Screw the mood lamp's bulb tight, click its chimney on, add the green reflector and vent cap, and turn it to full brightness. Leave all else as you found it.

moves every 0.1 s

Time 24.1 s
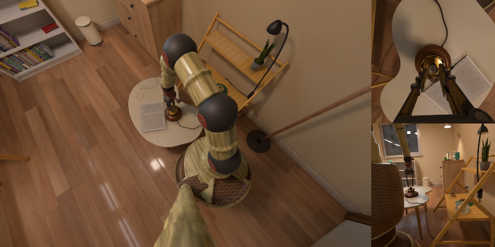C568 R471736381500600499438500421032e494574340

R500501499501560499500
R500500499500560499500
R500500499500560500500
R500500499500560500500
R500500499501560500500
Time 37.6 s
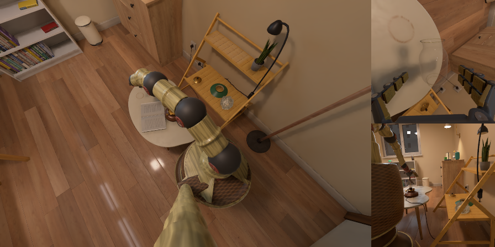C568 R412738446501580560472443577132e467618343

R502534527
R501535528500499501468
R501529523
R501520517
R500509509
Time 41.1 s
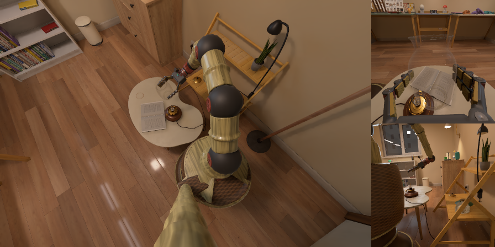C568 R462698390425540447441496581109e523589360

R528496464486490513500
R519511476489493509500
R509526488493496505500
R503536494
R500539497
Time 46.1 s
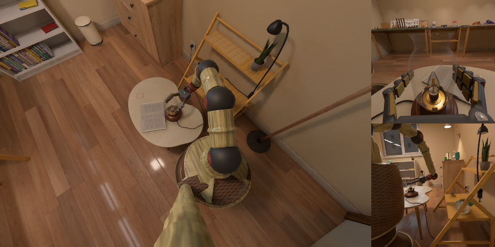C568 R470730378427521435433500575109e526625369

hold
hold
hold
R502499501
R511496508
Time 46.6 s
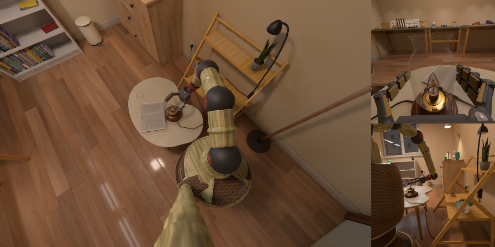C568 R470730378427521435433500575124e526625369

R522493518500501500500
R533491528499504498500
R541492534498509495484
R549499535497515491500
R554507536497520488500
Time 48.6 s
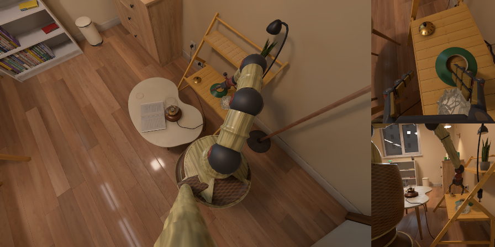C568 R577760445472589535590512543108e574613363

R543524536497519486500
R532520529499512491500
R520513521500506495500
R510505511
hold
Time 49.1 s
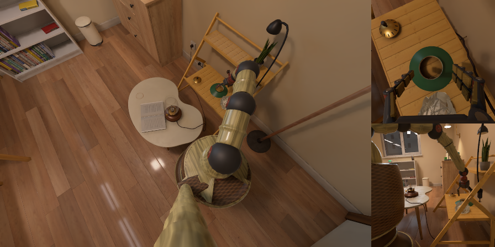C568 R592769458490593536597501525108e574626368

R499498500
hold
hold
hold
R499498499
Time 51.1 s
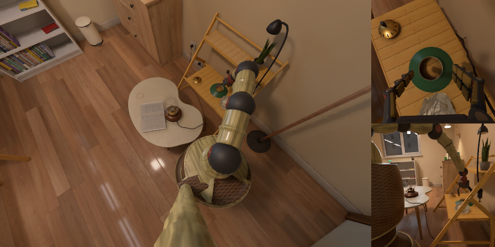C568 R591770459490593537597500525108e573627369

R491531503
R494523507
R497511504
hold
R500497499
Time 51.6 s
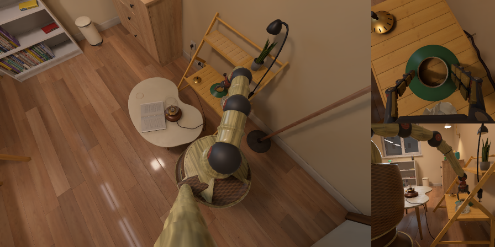C568 R589781461491593536597500526100e571638369

hold
hold
hold
R498486498
R495471495500499500500
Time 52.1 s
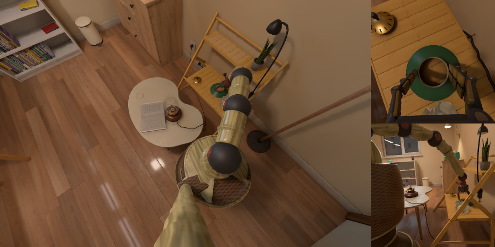C568 R588780460491593536597500526091e571637369

R486454489501494500500
R475448480500488500500
R465448474500484500500
R459450471499482501500
R456452469499481501500
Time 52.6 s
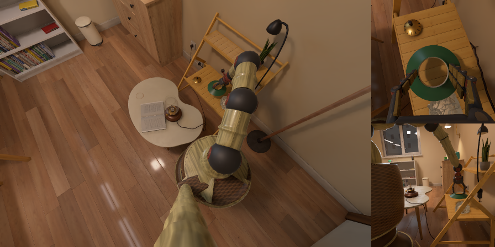C568 R576757451485593535590499544091e567609366

R456452469499479501500
R456452469499478501500
R456452470499477501500
R456452470499477501500
R456452470499476500500
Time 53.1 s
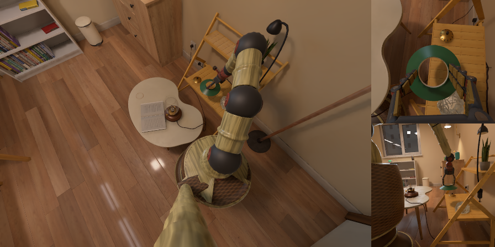C568 R554734436473593526568499574091e558584358

R455453469499475500500
R454453469499475501500
R454455468499475501500
R454456468499475501500
R453458467499475501500
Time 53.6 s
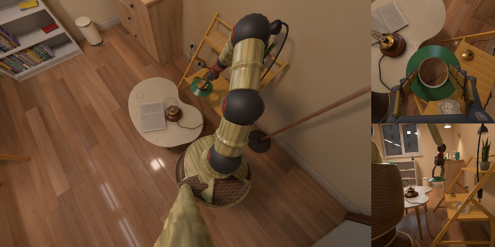C568 R531712420466593512531499595091e547565348

R452459467499475501500
R450461466499475500500
R449463465499476500500
R449466464499477500500
R448468463499477501500
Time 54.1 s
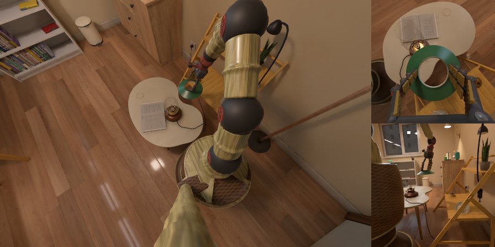C568 R507694404464593497490499599091e534551336

R447471463499478501500
R446476462499480501500
R446486462499481501500
R448497463499483501500
R458514471499486501500
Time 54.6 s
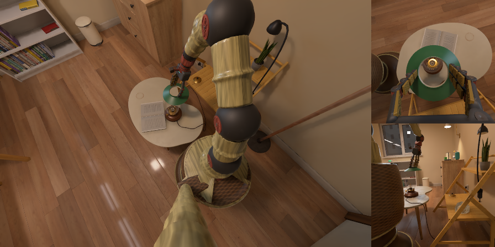C568 R480686386468593484457500590091e520545327

R472527480500490501500
R486531489500494501500
R495524496
R499513499
hold
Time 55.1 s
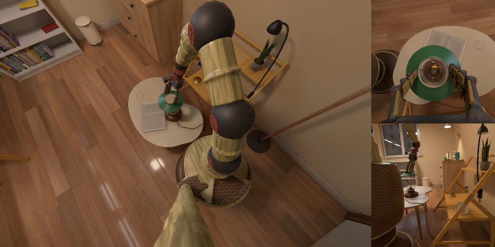C568 R472698380469593481448501585091e514551332

hold
hold
hold
hold
R501499501
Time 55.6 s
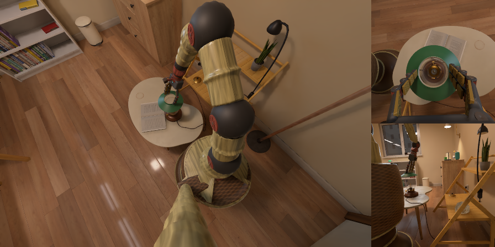C568 R472698380469593481448500585091e514551332

R502499501
hold
hold
hold
hold
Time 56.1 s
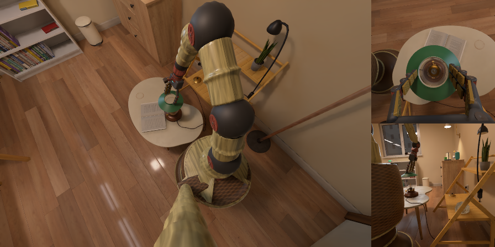C568 R473699380469593481448500585091e514551332

hold
hold
R501502500
R501507500
R501512500499501501500
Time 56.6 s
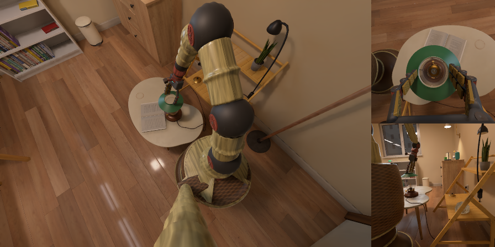C568 R473700381469593481448500585091e514552333

R501514500
R501515500
R501514499
R501511499
R501508499
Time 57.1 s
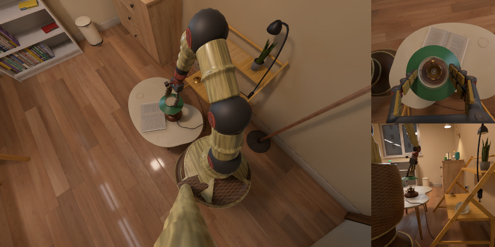C568 R473708380468593480449501586091e513557337

R501504500
R501501499
hold
hold
R501502499500500500513
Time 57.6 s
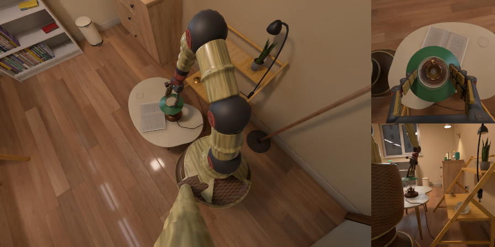C568 R473709381468593480449500586091e513558338

hold
hold
hold
hold
hold
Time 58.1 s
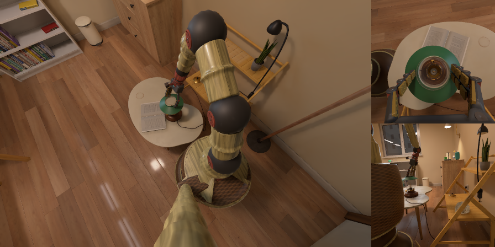C568 R473710381468593480449501586104e513559338

hold
hold
R501491499
R501478500
R501466501501499500500
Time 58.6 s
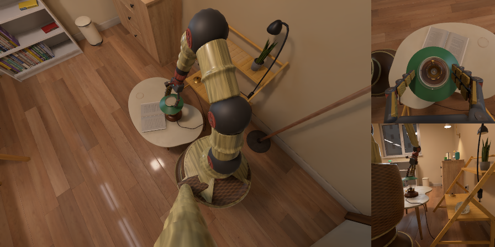C568 R473706380468593480449501586104e514556336

R502462501
R505469508502497499460
R511482520504496499460
R518497534506494499460
R524509547508492499500
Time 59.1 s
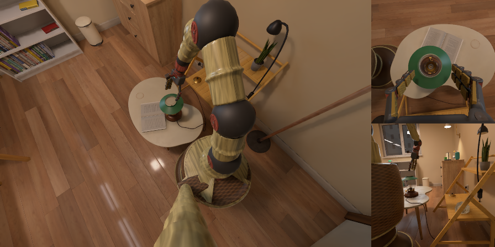C568 R477695389470594484444496583102e517551333

R528516554511489499460
R530521556513488498460
R530525555514488497460
R528528555515487497460
R527532553515486496466
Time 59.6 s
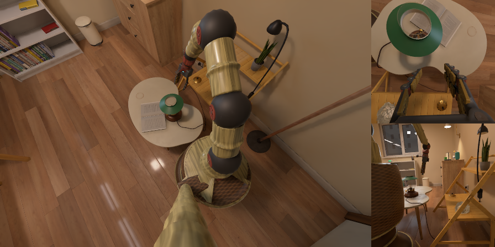C568 R491706416475597497428483567061e521563346

R527534551516486495500
R526537550516486494500
R525539548516485493500
R525541547515485493500
R524543546515486492500
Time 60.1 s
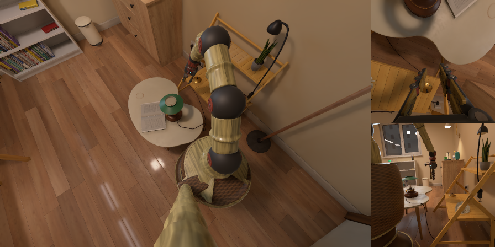C568 R504726441483597516411478541036e524582359

R524544545515486492500
R523545544515486491500
R525544544514487491500
R525542544513487490500
R527541545512488490500e508559519
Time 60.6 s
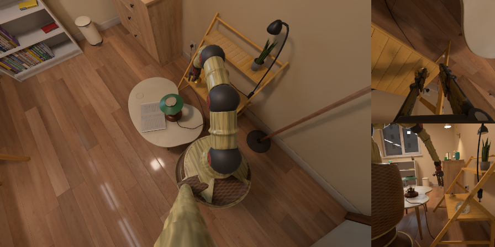C568 R516749464491594533402486514036e528608369

R528540545511489491500
R529537544510490492500
R529533541509491492500
R526525535507494494500
R519518526505497497500
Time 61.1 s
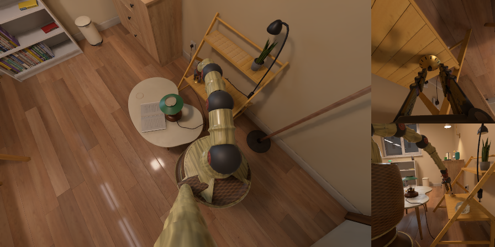C568 R530768485497590544400499496036e533638374

R512509516
R505503506
R501498501
hold
hold
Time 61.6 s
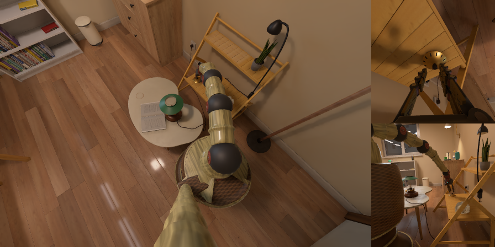C568 R534771490498589546400500496036e535645374

hold
hold
R498497498
hold
hold
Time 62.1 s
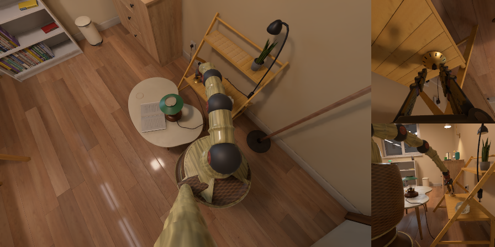C568 R533771490498588547400500496036e535645374

hold
hold
hold
R500497498
hold
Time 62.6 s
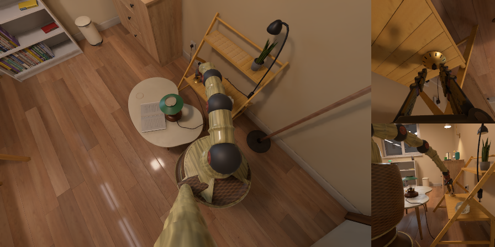C568 R533771490498588547400500496036e535645374

hold
hold
R498506503
R496515506500500499473
R496520507
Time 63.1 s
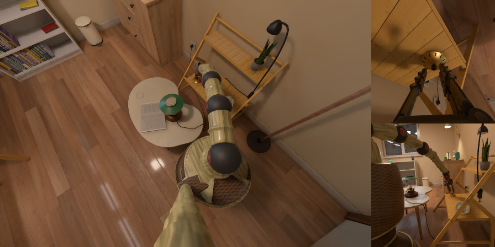C568 R532774491498589546400500496036e534651373

R498516507
R500507504
hold
hold
hold
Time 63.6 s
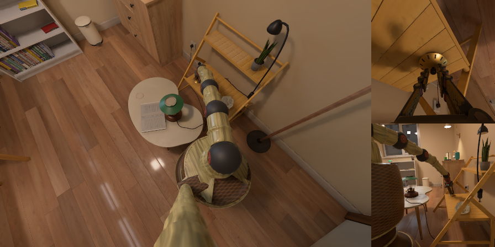C568 R532779494498589546400500496019e534663371

hold
hold
R498485496
R495471494500499500500
R487456490501495500500e496437512
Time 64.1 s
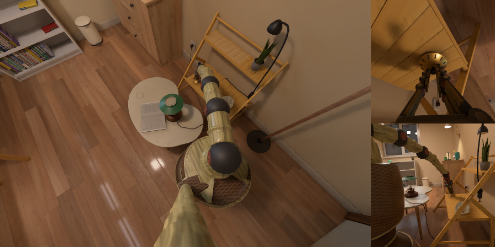C568 R531774492498588547400501495016e534653372

R480454482499490500500
R475454476499486500500
R472455470499484500500
R471454465499482500500
R472451462499480500500
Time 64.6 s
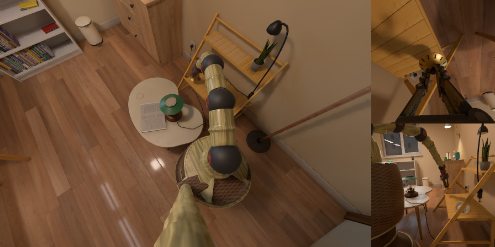C568 R519753480489588546404502473016e531618373

R474450460499479501500
R474450459499477501500
R475449458499476500500
R475449457499475500500
R475450455499474500500
